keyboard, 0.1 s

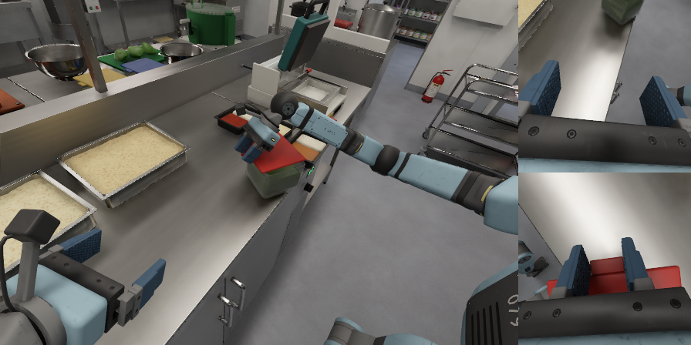R 7 449 567, -56 76 -32, -50 0 87, 39. L -149 330 165, 31 41 86, 93 5 -36, 94. Camera 620, 7 67 73, 99 -11 0

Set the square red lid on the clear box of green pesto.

R> d6 f7 w9 e1 x10
